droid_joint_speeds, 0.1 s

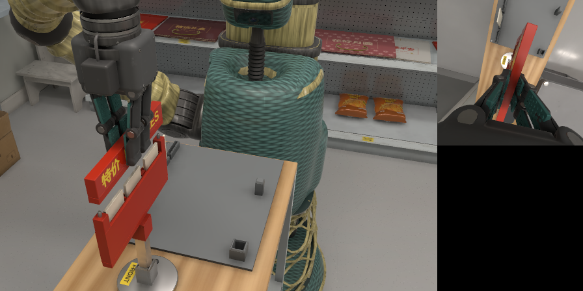R joints 141 19 75 69 134 110 -129, 699 -35 268, 0 0 -100, 0 100 0, 13. Torso joints 239. Camera 1124 212 588, -79 -23 -56, -28 96 0

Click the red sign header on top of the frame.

[-0.01, 0.00, 0.00, 0.00, 0.00, -0.01, 0.00, 1.00, 0.000]
